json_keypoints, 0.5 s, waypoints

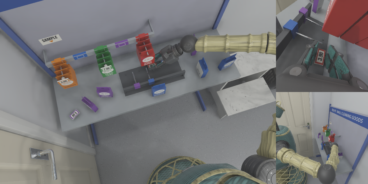R 743 -109 44, 20 75 -63, 98 -14 14, 33. Camera 257 143 1115, 33 -10 -94, -43 -90 -5
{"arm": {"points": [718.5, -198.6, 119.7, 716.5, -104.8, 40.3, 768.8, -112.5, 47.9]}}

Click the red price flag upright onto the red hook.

{"arm": {"points": [718.0, -199.2, 133.1, 732.4, -107.8, 56.0, 752.0, -110.7, 58.8]}}
